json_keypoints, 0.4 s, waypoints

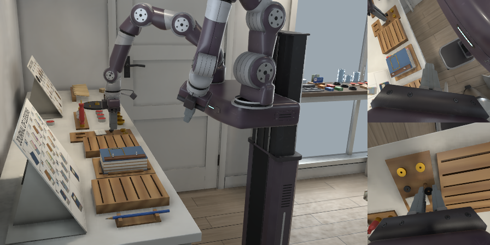R 427 -357 920, 1 -1 -100, 1 100 -1, 20. L 242 96 1072, 3 -52 -85, -77 54 -35, 0. Base. Camera 645 1284 1426, -30 -91 -28, -95 30 3
{"right": {"points": [425.7, -356.2, 1040.0, 426.5, -376.7, 920.1, 427.0, -336.9, 919.9]}, "left": {"points": [238.7, 158.5, 1174.5, 234.3, 101.0, 1068.8, 249.6, 90.3, 1075.9]}, "base": [0.0, 0.0, 0.000]}

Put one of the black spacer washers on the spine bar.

{"right": {"points": [418.2, -200.9, 1085.0, 418.8, -215.1, 965.1, 419.1, -187.4, 965.0]}, "left": {"points": [238.7, 159.7, 1174.3, 234.4, 102.1, 1068.7, 249.9, 91.2, 1075.9]}}
